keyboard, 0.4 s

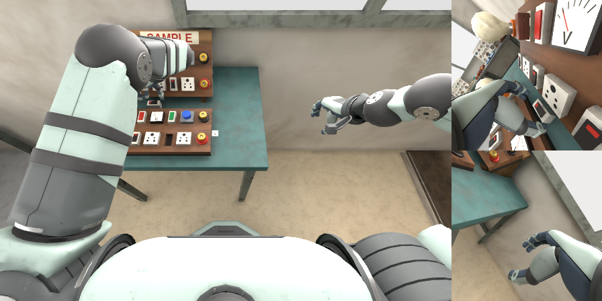R 276 470 330, 0 100 0, -17 1 98, 49, tips 12 8 104, 20 70 105, 5 70 105, -8 34 55. L -260 514 465, 0 100 -1, 100 0 0, 60, tips 13 -3 104, 20 -76 105, 5 -76 105, -8 -34 55. Base. Head 0 63. Camera 572, 0 89 45, 100 0 0

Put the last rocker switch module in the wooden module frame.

L> f5 w1 q1
